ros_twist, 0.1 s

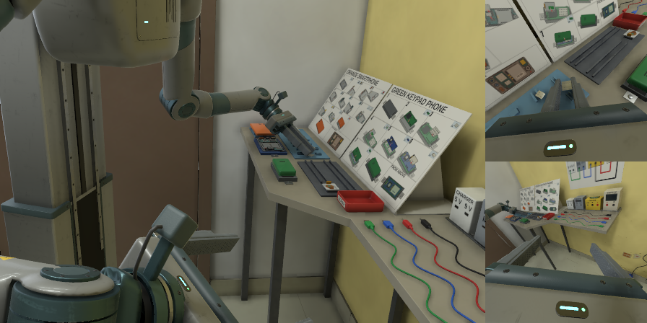R 408 -354 165, 41 85 -34, 77 -52 -36, 128. L 376 659 24, 77 -25 -59, -31 -95 0, 25. Base. Camera 478 -790 470, -21 92 -33, 97 24 4

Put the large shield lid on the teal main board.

right_twist: {linear: {x: 0.000, y: 0.000, z: 0.000}, angular: {x: 0.00, y: 0.00, z: 0.00}}
right_gripper: {position: 0.128}
left_twist: {linear: {x: -0.004, y: -0.002, z: 0.048}, angular: {x: 0.00, y: 0.00, z: 0.00}}
left_gripper: {position: 0.023}
cmd_vel: {linear: {x: 0.000, y: 0.000}, angular: {z: 0.00}}
